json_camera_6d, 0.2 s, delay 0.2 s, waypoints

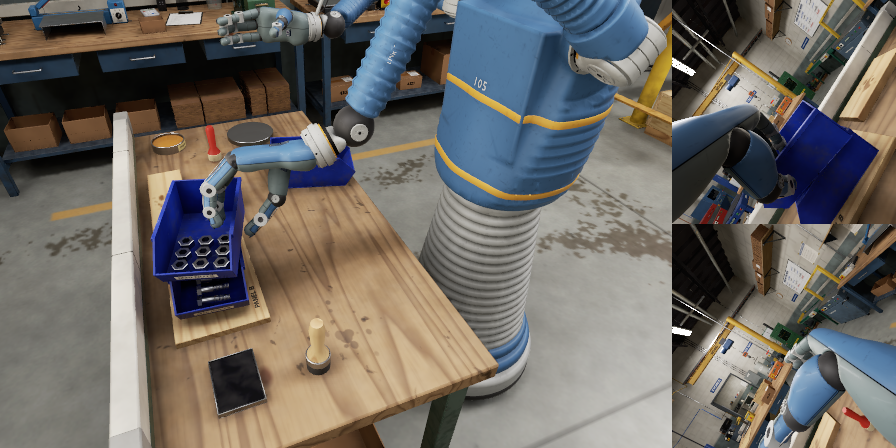R -259 -580 1319, -44 53 -73, -90 -27 34, 154, tips 26 -17 196, 37 167 198, 7 168 200, -22 169 194. L -210 -9 940, -41 88 22, 91 37 21, 43, tips 26 -41 198, 37 -109 200, 7 -110 200, -22 -110 193. Camera 775, 0 -78 -62
{"right": {"position": [-0.259, -0.580, 1.319], "rotation": [0.017, -0.806, -0.591, -0.899, -0.272, 0.345], "gripper": 0.154, "thumb": [0.026, -0.017, 0.196], "index": [0.037, 0.167, 0.198], "middle": [0.007, 0.168, 0.200], "ring": [-0.022, 0.169, 0.194]}, "left": {"position": [-0.210, -0.009, 0.940], "rotation": [-0.107, -0.286, 0.952, 0.906, 0.367, 0.212], "gripper": 0.043, "thumb": [0.026, -0.041, 0.198], "index": [0.037, -0.109, 0.200], "middle": [0.007, -0.110, 0.200], "ring": [-0.022, -0.110, 0.193]}}

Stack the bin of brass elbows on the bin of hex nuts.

{"right": {"position": [-0.258, -0.580, 1.319], "rotation": [0.018, -0.806, -0.592, -0.898, -0.273, 0.345], "gripper": 0.154, "thumb": [0.026, -0.017, 0.196], "index": [0.037, 0.167, 0.199], "middle": [0.007, 0.168, 0.200], "ring": [-0.022, 0.168, 0.194]}, "left": {"position": [-0.199, -0.060, 0.925], "rotation": [-0.106, -0.288, 0.952, 0.907, 0.364, 0.211], "gripper": 0.045, "thumb": [0.027, -0.039, 0.198], "index": [0.037, -0.110, 0.199], "middle": [0.007, -0.110, 0.200], "ring": [-0.022, -0.111, 0.193]}}
